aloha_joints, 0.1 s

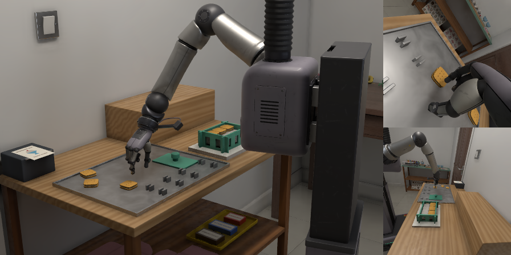R joints 126 19 10 104 46 -24 -130, 470 -89 850, 4 -1 -100, 24 97 0, 31, tips 13 9 104, 12 69 105, 6 37 62, -8 34 55. Torso joints 766. Base. Camera -209 1184 1421, 36 -89 -30, -93 -37 -1
[2.200, 0.333, 0.177, 1.813, 0.803, -0.424, -2.271, 0.38, 0.013, 0.009, 0.104, 0.012, 0.069, 0.105, 0.006, 0.037, 0.062, -0.008, 0.034, 0.055, 0.766, 0.000, 0.000, 0.000]

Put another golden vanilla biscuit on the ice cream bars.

[2.124, 0.199, 0.235, 1.705, 0.851, -0.449, -2.183, 0.38, 0.013, 0.009, 0.104, 0.012, 0.068, 0.105, 0.005, 0.036, 0.062, -0.008, 0.034, 0.055, 0.767, 0.000, 0.000, 0.000]
